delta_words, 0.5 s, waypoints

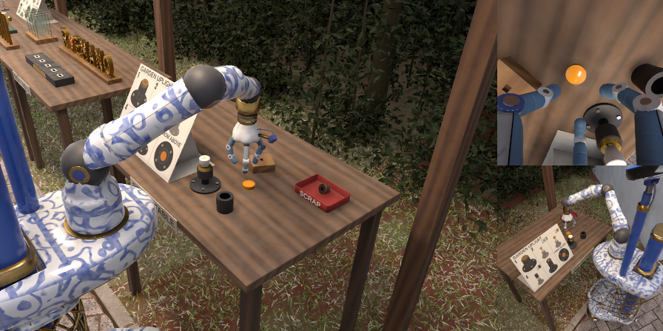R 9 746 1204, -2 100 0, -85 -2 -52, 58, tips 0 -37 146, 32 19 147, -32 18 147. Base. Camera 838, 1 53 85, 100 -3 0

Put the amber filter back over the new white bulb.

R right 15 down 36 tipright 1i500500500m500500500 B500500500
